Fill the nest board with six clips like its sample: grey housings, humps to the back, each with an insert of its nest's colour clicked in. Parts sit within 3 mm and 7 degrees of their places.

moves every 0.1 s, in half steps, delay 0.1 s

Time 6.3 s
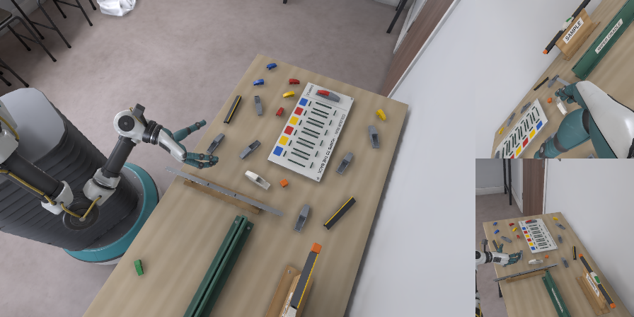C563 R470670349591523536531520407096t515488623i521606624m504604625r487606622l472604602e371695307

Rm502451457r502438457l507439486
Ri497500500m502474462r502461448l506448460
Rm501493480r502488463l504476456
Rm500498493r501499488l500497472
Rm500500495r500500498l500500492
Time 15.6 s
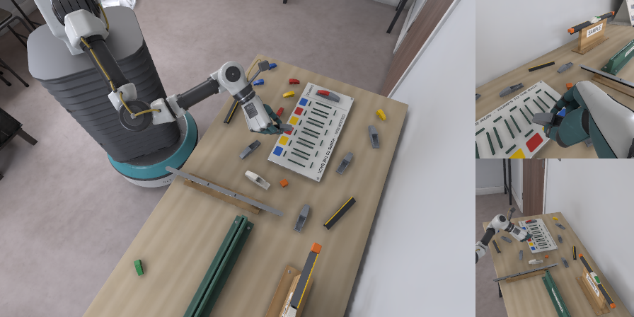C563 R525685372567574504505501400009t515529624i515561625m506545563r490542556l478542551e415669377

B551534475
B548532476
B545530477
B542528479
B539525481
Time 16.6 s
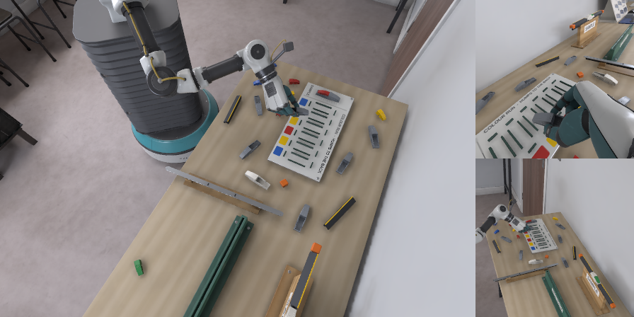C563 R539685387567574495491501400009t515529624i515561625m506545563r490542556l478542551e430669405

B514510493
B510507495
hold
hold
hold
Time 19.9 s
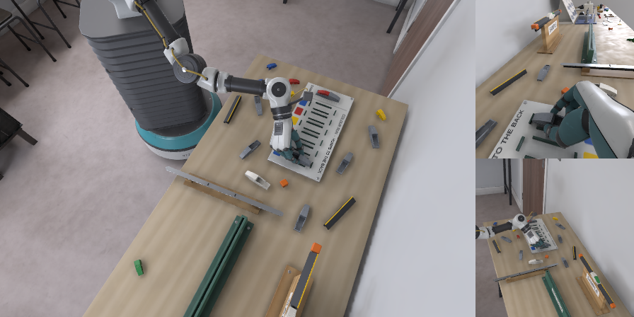C563 R539698349556577468451499413009t515529624i515561625m506545563r490542556l478542551e450668420

R498506502496500490500
R496504502496500492500
hold
R498498500
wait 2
Rt500506499i501495499
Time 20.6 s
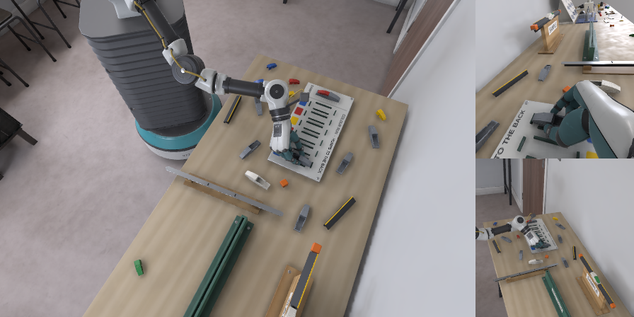C563 R539699349560573466451499413009t515529624i515561625m506545563r490542556l478542551e449670420

Rt499500500i500499500
Rt500498500i500502500
Rt500496500i500504500
hold
R498496502t500497500
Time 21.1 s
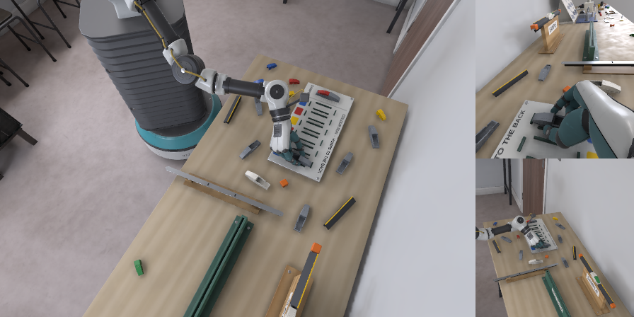C563 R540700349560573466451499413014t516526624i515565626m506545563r490542556l478542551e449670420

hold
Rt499498500
R496484502
R496466502
R486456505498492508500t500502500i500502500m500499503r500499502l500499501
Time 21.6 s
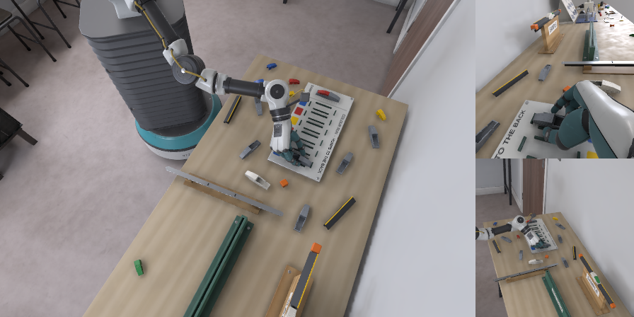C563 R540699349560573466451500413017t515524624i515566626m506545563r490542556l478542551e449670420

R469460514495482526500m500499507r500497503l501498505
R455474520492472542500m500498507r500499506l500499504
R455480522493466552500m500498504r500500504l501498504
R461486520493462554500m500499503r500499503l500499504
R467488518493462554500r500500502l501499504
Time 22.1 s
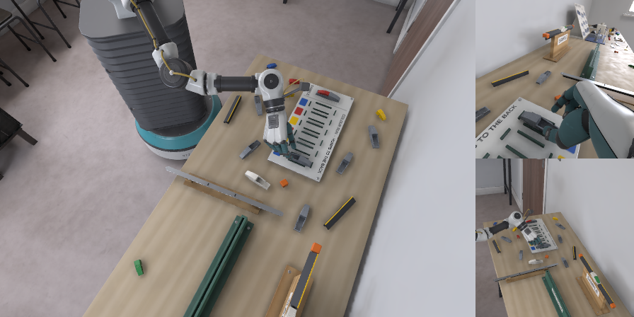C563 R532693353543586473471485406015t515525624i515568626m506542570r490540562l479539556e441666411

R467490520491462557500m500500502r500500502
R469490520493464556500m500500502r500500502
R469492520493464554500m500501502r500500502
R469494518493462554500
R469496518493462554500r500501501
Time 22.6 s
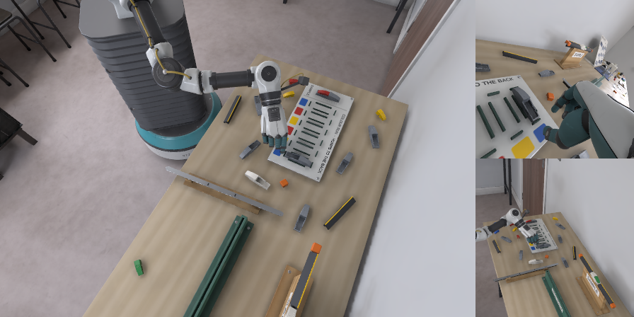C563 R524692357508597476510475404015t515525624i515568626m507543573r490540565l479539559e437662407

R469496520493464554500m500501501
R467500522491464555500
R465502524491462555500
R463502524491462557500
R457504526493464556500
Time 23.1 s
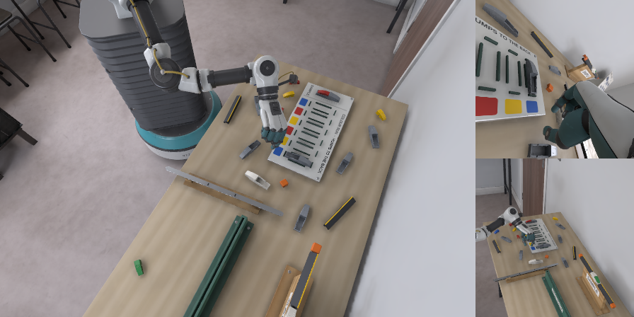C563 R514692362471589465552484416016t515525624i515568626m507544574r490540566l479539559e434662406

R455506526495468550500
R455506524494474538500
R465504518497482526500
R481502511499492512500
hold
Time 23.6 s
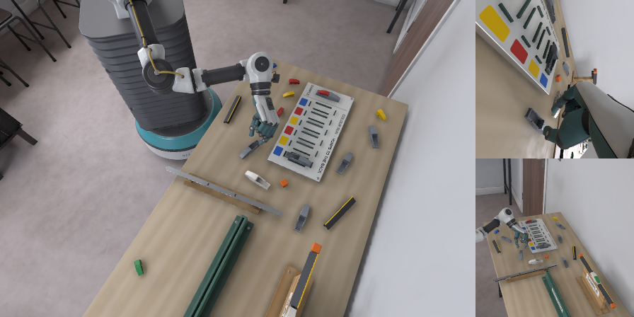C563 R505694366454577455569500428016t515525624i515568626m507544574r490540566l479539559e430661403

hold
R498496502500500500500
R496498500t500496500i500504500
R488510491
R479524481
R475532477
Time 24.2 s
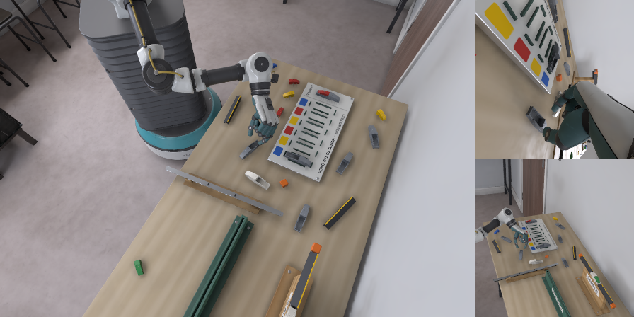C563 R505695366454577455570500428020t515523624i515571626m507544574r490540566l479539559e429660402

R477530479t500499500
R483522485
R488514491
R492506496
R494500498
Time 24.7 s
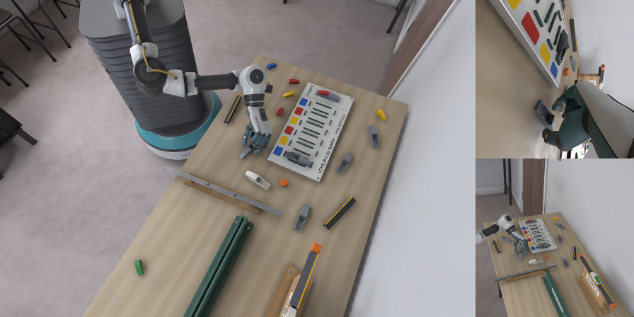C563 R500702361454577455570500428022t515521624i515572626m507544574r490540566l479539559e424655399

R496498500
hold
hold
hold
Rt500505500i500494500
hold
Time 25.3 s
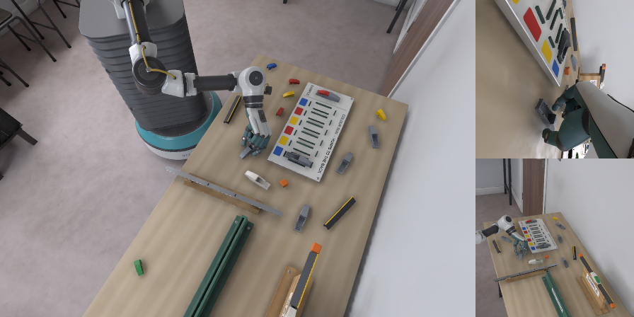C563 R500703361454577455570500428022t515521624i515572626m507544574r490540566l479539559e424655399

Rt500505500i500494500
Rt500504500i500494500
Rt500504500i500494500
Rt500504500i500493500
Rt500502500i500496499
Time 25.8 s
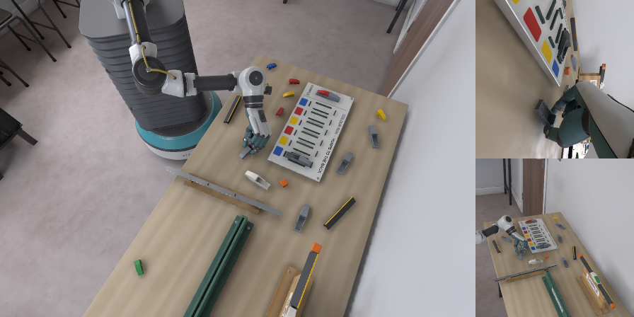C563 R500703361454577455570500428011t515528625i515563626m507544574r490540566l479539559e424655399

Rt500506498i501492497m500500499r500500499l500501499
Rt501511497i502489496m500500497r500500497l500500497
Rt501513496i502489496
R498494500t501513497i502489497m500500497r500500497l501500497
R498480500m500500497r500500497
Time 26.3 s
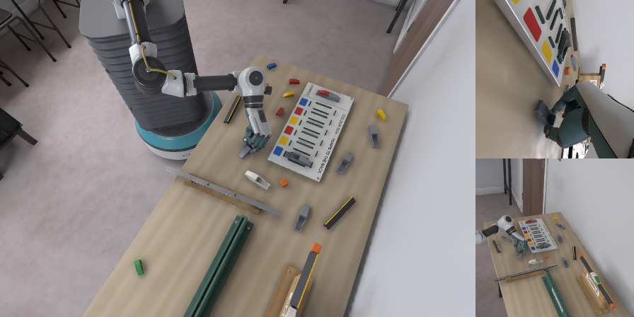C563 R500703361454577455570500428009t515528624i516561625m507544572r490540563l479539557e424655399

R504466498500498500500m500500497l501501498
R531448484500488500500i502488496m500500497r500500497l500500498
R565442471502478500500
R595440469502462500500m500500497r500501497l500500498
R609446480502450500500
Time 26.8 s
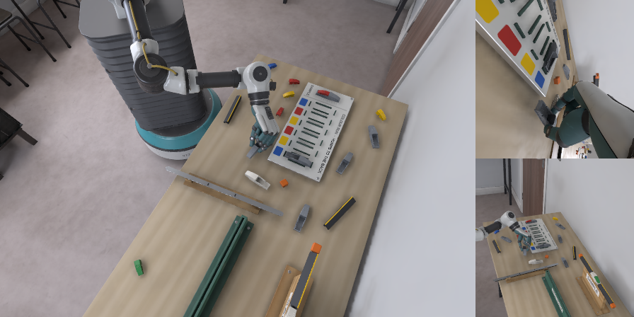C563 R508694357458577452576501435009t515529624i516561626m507544567r491540559l479539553e427651398

R614452494502438500500i501488496m500500497l500501499
R608460507502434500500m500500497r499501499l500501499
R599468517502432500500
R589474526502432498500
R582480532502432498500m500501499r500501499l500501499
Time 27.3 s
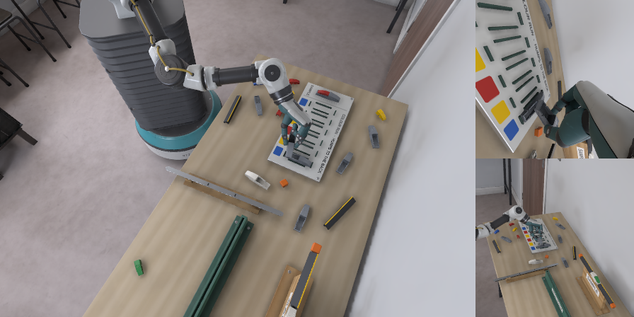C563 R535685356485578440598503479009t515528624i515561626m507544563r490542557l479541552e440659406

R578486536502430498500
R572492542504432498500
R566494545504432500500
R561498549504432500500
R553502553502432500500
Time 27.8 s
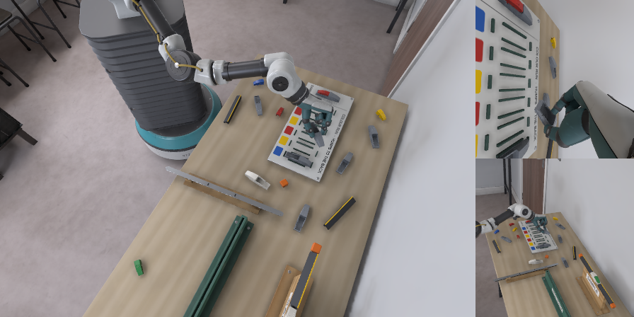C563 R554683365518580443594503534010t515528624i515561626m507545562r490542556l478541551e449657411

R543508560502432498500
R531514567504432500500
R512522577504434500500
R492530588504436500500
R472532578502452500500
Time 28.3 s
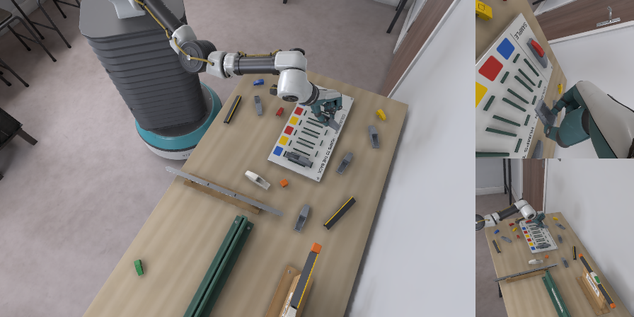C563 R564688381545581463563501578010t515528624i515561626m507545562r490542556l478541551e460653416

R463526558500470500500
R470514534500486500500
hold
hold
hold
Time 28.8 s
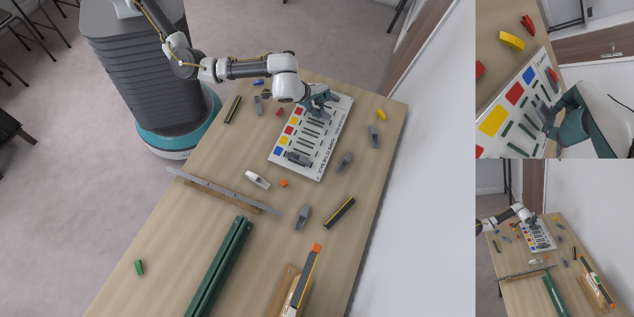C563 R560693391551581473547500588010t515528624i515561626m507545562r490542556l478541551e453656413

hold
R496510504
R496524506498502500500
R496530506
R498520502
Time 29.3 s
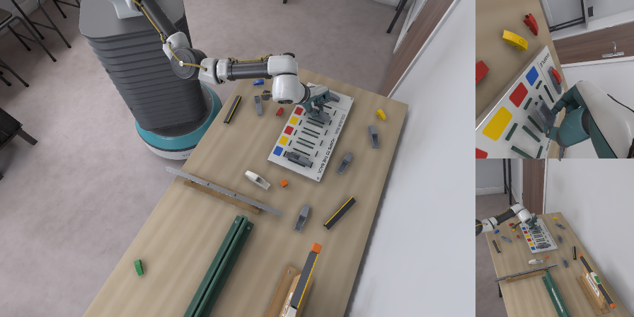C563 R560696391551581472547500588010t515528624i515561626m507545562r490542556l478541551e453657413

R500510500500500498500
R504504500500500496500
R502502500496500492500
R498504500494500490500
R496504502496500492500
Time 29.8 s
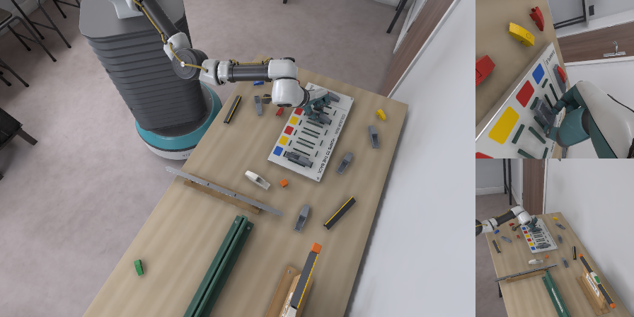C563 R561699391554579470547501588010t515528624i515561625m507545562r490542556l478541551e452659414

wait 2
Rt501509498i501492498
Rt500503499i500497499
Rt500499500i500501500
Rt500497500i500503500
Rt500496500i499505500
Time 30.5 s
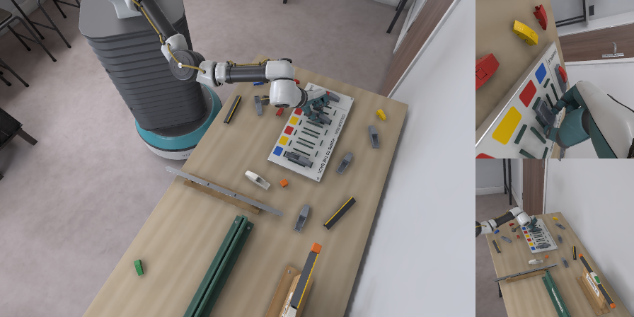C563 R561699391555578470547500588012t515527624i515561625m507545562r490542556l478541551e451660413

hold
R496498502i500504500
hold
R496492502
R496478502
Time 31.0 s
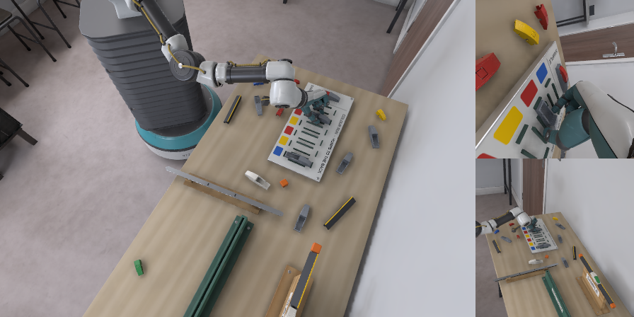C563 R561700391555578470547500588018t514523624i515567625m507545562r490542556l478541551e451660413

R496460502
R496442502t501502500i500501500m500499504r500498502l500499501
R496438502m500499506r500498506l500498505
R498454502m499500506l500499504
Rt500501500m499500506l501498503
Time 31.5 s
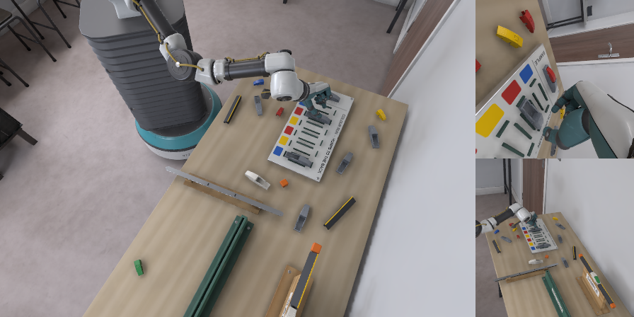C563 R561690391555578470547500588016t515525624i515568625m507544567r490540560l478540554e450657411

Rm500500505r500500502l501499504
Rm500499504r500500502
Rm500500502r500500502l500501503
R488494505498510498500t500498500i500502500m500500502r500500502l500500501
R475492511498524500500r500500502l500500501
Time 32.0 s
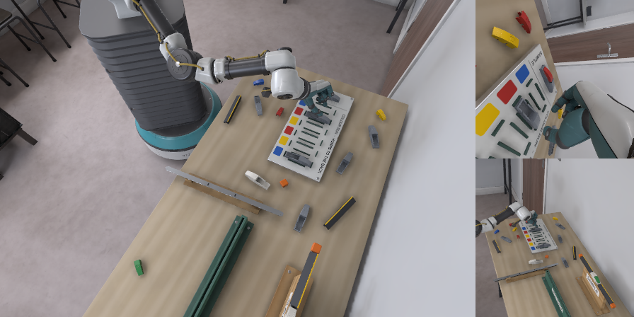C563 R561689391555578469549500587016t515525624i515569625m506543573r490540564l478539559e449657410

R463492520498540500500r500500502
R461494526500550500500
R463496528500556498500
R467498528500560498500
R469500526498564498500
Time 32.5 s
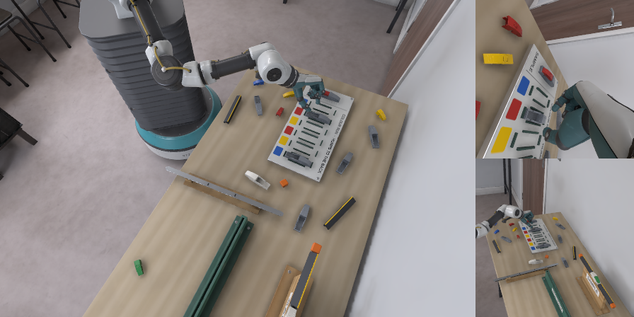C563 R553689395541577451576501566019t515523624i515570625m506544574r490540566l478539559e438659405

R469500522498568498500
R469500520498568498500
R469500520498568498500
R469502520498568500500
R467504520496568500500
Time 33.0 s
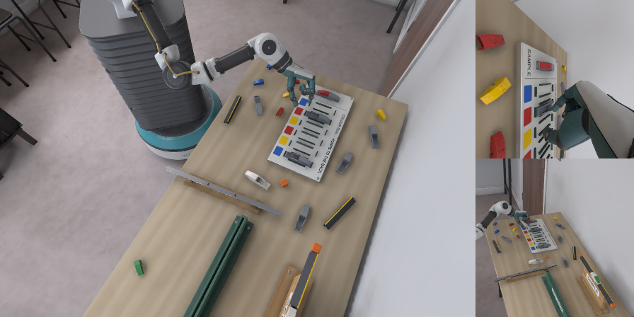C563 R545690399511576436599500517019t515523624i515570625m506544574r490540566l478539559e440674418

R465508520496568500500
R461510522498568500500
R459512522498564502500
R459514520498552502500
R465514518498538502500
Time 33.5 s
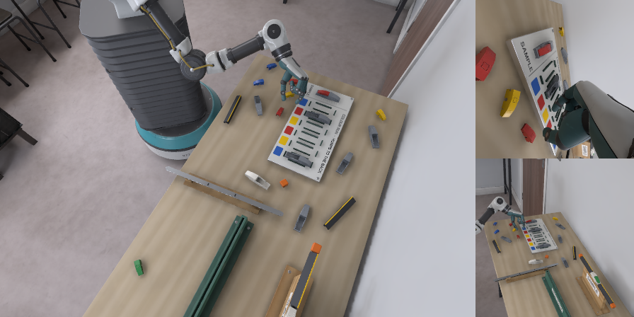C563 R534693405475575440592500461019t515523624i515570625m506544574r490540566l478539559e450685442

R479506511498520500500
R490500504
hold
hold
hold
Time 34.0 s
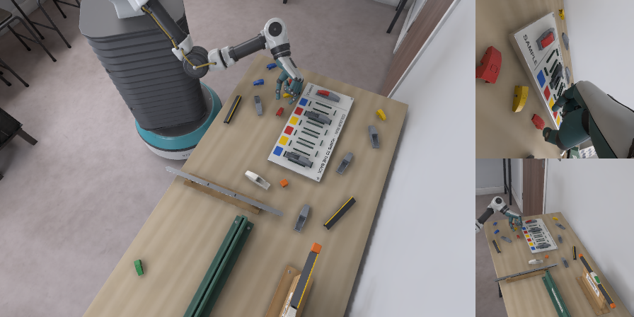C563 R531695406469575441588500453019t515523624i515570625m506544574r490540566l478539559e451686444

hold
R491510488
R485524475502502500500
R480534467
R483528471
R487522481
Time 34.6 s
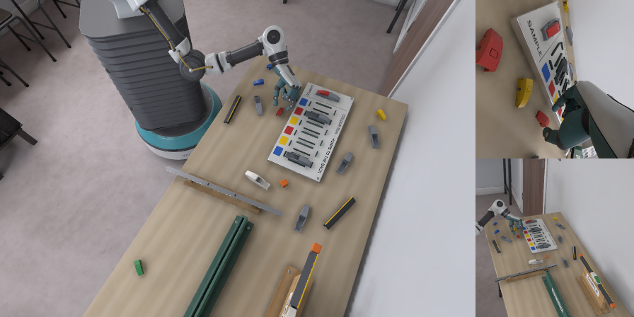C563 R529700401469575442588500452019t515523624i515570625m506544574r490540566l478539559e448686441

R491514488
R494506494
hold
R498498500
hold
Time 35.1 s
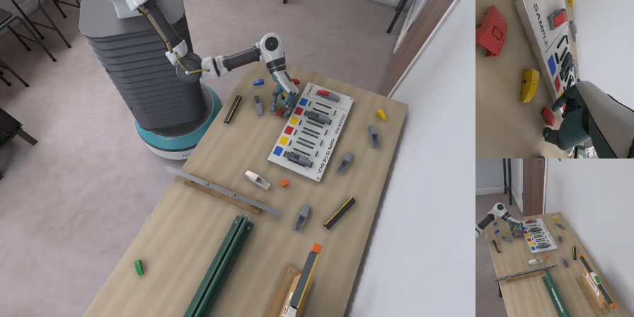C563 R528703399469575442588500452019t515523624i515570625m506544574r490540566l478539559e445686438

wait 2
Rt500505500i500496500
hold
Rt500505500i500496500
Rt500504500i500496500
Rt500504500i500496500
Rt500504500i500496500
